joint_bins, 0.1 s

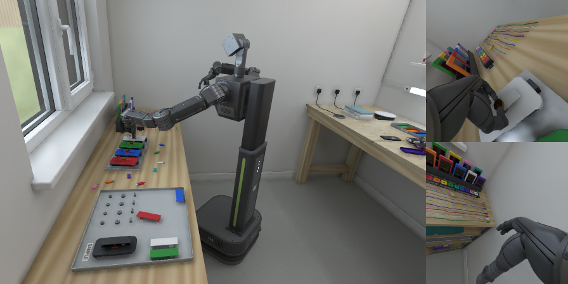R joints 102 72 -91 126 69 -75 56, 481 -266 1082, 0 -1 -100, 100 0 0, 81, tips 13 -11 103, 20 90 104, 5 89 105, -8 34 55, -18 33 50. L joints 44 56 -49 69 96 -56 -52, 561 373 843, -1 0 -100, -68 73 1, 9, tips 16 -24 90, 15 -53 92, 5 -37 60, -9 -34 54, -18 -34 48. Torso joints 736. Base. Camera -651 1342 1525, 48 -77 -42, -82 -56 8

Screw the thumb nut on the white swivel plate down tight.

128 128 128 128 128 128 128 253 128 128 128 128 128 128 128 128 128 128 128 128 128 128 128 128 128 128 128 128 128 128 0 128 128 128 128 128 128 128 128 128 128 128 128 128 128 128 128 128 128 128
